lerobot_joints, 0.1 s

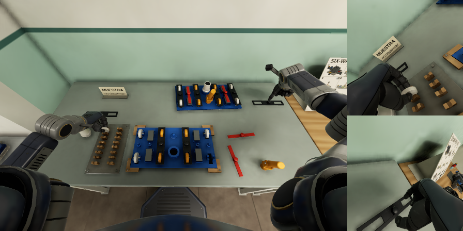R joints 49 82 -103 38 62 -55 63, 623 -575 899, 0 0 -100, 50 -86 0, 28, tips 15 17 125, 15 77 126, 7 43 74, -10 40 66, -22 39 59. L joints 99 60 -100 115 48 -59 18, 416 340 895, 0 1 -100, -100 5 0, 9, tips 16 -34 124, 21 -59 125, 4 -58 125, -13 -53 122, -27 -55 110. Torso joints 595. Base. Head 0 55. Camera 106 0 1446, 57 0 -82, 0 -100 0
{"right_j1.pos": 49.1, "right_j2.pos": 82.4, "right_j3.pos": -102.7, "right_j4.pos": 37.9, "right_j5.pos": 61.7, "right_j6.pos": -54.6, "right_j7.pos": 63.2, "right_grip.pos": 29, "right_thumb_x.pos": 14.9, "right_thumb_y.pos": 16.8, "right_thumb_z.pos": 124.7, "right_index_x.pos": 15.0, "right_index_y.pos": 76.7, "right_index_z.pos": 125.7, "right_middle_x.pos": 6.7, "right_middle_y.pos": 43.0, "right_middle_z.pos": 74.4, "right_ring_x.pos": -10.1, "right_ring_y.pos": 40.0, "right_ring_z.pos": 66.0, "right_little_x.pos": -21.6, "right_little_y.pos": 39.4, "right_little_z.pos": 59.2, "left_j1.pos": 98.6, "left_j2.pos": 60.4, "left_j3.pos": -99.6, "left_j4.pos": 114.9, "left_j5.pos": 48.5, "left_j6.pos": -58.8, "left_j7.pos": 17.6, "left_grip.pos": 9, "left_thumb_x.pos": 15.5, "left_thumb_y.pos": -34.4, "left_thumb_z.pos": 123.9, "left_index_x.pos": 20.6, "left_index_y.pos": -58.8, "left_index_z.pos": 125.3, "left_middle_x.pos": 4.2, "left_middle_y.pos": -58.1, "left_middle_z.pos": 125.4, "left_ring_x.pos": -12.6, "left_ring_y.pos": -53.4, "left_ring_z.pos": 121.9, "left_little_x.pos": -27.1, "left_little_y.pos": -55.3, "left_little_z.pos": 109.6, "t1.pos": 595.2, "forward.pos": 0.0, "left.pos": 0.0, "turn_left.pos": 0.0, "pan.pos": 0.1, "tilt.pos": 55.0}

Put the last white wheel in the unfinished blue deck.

{"right_j1.pos": 49.2, "right_j2.pos": 82.4, "right_j3.pos": -102.7, "right_j4.pos": 37.9, "right_j5.pos": 61.7, "right_j6.pos": -54.6, "right_j7.pos": 63.2, "right_grip.pos": 29, "right_thumb_x.pos": 14.9, "right_thumb_y.pos": 17.0, "right_thumb_z.pos": 124.7, "right_index_x.pos": 15.0, "right_index_y.pos": 76.5, "right_index_z.pos": 125.7, "right_middle_x.pos": 6.7, "right_middle_y.pos": 43.1, "right_middle_z.pos": 74.5, "right_ring_x.pos": -10.1, "right_ring_y.pos": 39.9, "right_ring_z.pos": 66.1, "right_little_x.pos": -20.9, "right_little_y.pos": 39.6, "right_little_z.pos": 59.1, "left_j1.pos": 96.8, "left_j2.pos": 63.5, "left_j3.pos": -95.9, "left_j4.pos": 117.8, "left_j5.pos": 52.4, "left_j6.pos": -61.9, "left_j7.pos": 18.3, "left_grip.pos": 0, "left_thumb_x.pos": 17.4, "left_thumb_y.pos": -53.3, "left_thumb_z.pos": 117.0, "left_index_x.pos": 20.3, "left_index_y.pos": -47.6, "left_index_z.pos": 121.6, "left_middle_x.pos": 4.1, "left_middle_y.pos": -49.6, "left_middle_z.pos": 122.5, "left_ring_x.pos": -12.6, "left_ring_y.pos": -51.9, "left_ring_z.pos": 121.8, "left_little_x.pos": -27.1, "left_little_y.pos": -54.2, "left_little_z.pos": 109.6, "t1.pos": 595.4, "forward.pos": 0.1, "left.pos": 0.0, "turn_left.pos": 0.0, "pan.pos": 0.0, "tilt.pos": 54.9}
